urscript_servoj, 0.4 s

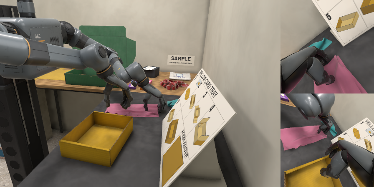R joints 68 79 -80 137 58 -54 51, 470 -118 126, -13 -8 -99, 84 53 -15, 47, tips 17 15 123, 26 79 125, 6 78 125, -15 79 121. L joints 47 41 -65 99 26 -73 76, 610 80 20, -5 -1 -100, -99 -10 5, 51, tips 17 -13 123, 27 -80 125, 6 -81 124, -16 -81 121. Torso joints 634. Base. Camera 680 -813 444, -14 92 -35, 99 16 1
servoj([1.1825, 1.3861, -1.3968, 2.3993, 1.0121, -0.9489, 0.8969]) # right
rq_move(131) # right
set_thumb([0.017, 0.015, 0.123]) # right
set_index([0.026, 0.079, 0.125]) # right
set_middle([0.006, 0.078, 0.125]) # right
set_ring([-0.015, 0.079, 0.121]) # right
servoj([0.8150, 0.7094, -1.1346, 1.7318, 0.4529, -1.2772, 1.3338]) # left
rq_move(119) # left
set_thumb([0.017, -0.013, 0.123]) # left
set_index([0.027, -0.080, 0.125]) # left
set_middle([0.006, -0.081, 0.124]) # left
set_ring([-0.016, -0.081, 0.121]) # left
set_torso([0.634])
set_base([0.000, 0.000, 0.0000])

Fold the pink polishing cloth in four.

servoj([1.1814, 1.3854, -1.3975, 2.3984, 1.0107, -0.9480, 0.8971]) # right
rq_move(132) # right
set_index([0.027, 0.079, 0.125]) # right
set_middle([0.006, 0.079, 0.125]) # right
set_ring([-0.016, 0.079, 0.121]) # right
servoj([0.8225, 0.7124, -1.1521, 1.7232, 0.4534, -1.2630, 1.3451]) # left
rq_move(117) # left
set_ring([-0.016, -0.082, 0.121]) # left
set_base([0.000, 0.000, 0.0003])
